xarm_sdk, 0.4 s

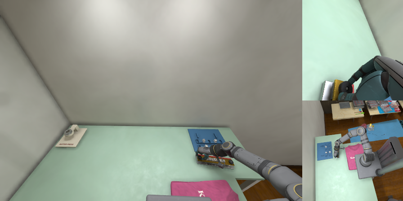R 405 -157 844, 0 -1 -100, 59 80 -1, 12, tips 15 22 104, 13 56 105, 5 38 58. Base. Camera 27 161 1576, 81 3 -58, 3 -100 0
arm.set_servo_cartesian([405.4, -157.0, 843.9, -179.6, 0.1, 143.5])
arm.set_gripper_position(123)
arm.move_thumb(14.9, 22.5, 104.1)
arm.move_index(13.1, 55.9, 105.1)
arm.move_middle(5.2, 37.6, 58.0)
base.move(0.0, 0.0, 0.0)

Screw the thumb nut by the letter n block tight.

arm.set_servo_cartesian([405.0, -157.0, 844.0, -179.5, 0.1, 143.5])
arm.set_gripper_position(163)
arm.move_thumb(3.0, 20.9, 104.1)
arm.move_index(24.4, 57.3, 105.2)
arm.move_middle(5.2, 37.6, 57.3)
base.move(-0.1, 0.1, 0.0)
